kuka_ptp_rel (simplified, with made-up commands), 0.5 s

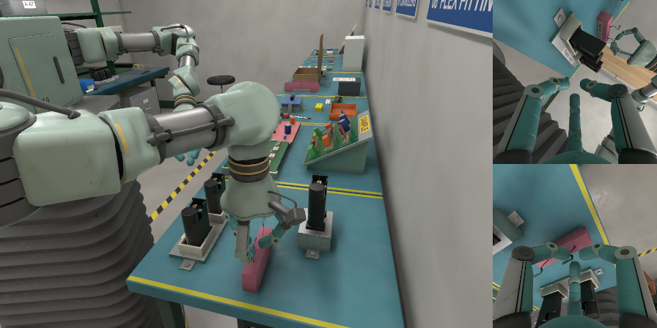R joints 84 49 -91 91 -126 102 1, 529 -314 73, 0 0 -100, -99 -16 0, 16, tips 0 -16 132, 14 8 132, -14 8 132. L joints 90 39 -115 126 -124 16 69, 392 -29 122, 7 -83 -55, 85 -24 47, 20, tips 0 18 146, 15 -9 147, -15 -9 146. Torso joints 346. Camera 515 -701 438, 2 89 -46, 100 -6 -5

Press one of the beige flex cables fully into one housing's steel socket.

R: PTP_REL {A1 -2.06, A2 -0.32, A3 0.08, A4 -0.60, A5 -0.44, A6 -2.00, A7 0.78}
R: GRIP(15.7)
L: GRIP(20.1)
